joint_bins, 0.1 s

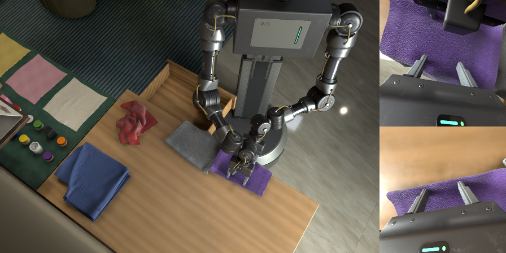R joints 34 6 -42 68 -42 -77 -78, 584 -114 822, 32 -13 -94, -39 -92 0, 72. L joints 23 2 -67 83 3 -67 44, 480 -71 821, 50 -21 -84, -39 -92 0, 72. Torso joints 879. Base. Camera 1165 -241 2482, -45 -6 -89, -9 100 -3

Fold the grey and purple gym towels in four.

128 128 128 128 128 128 128 167 128 128 128 128 128 128 128 161 128 128 128 128
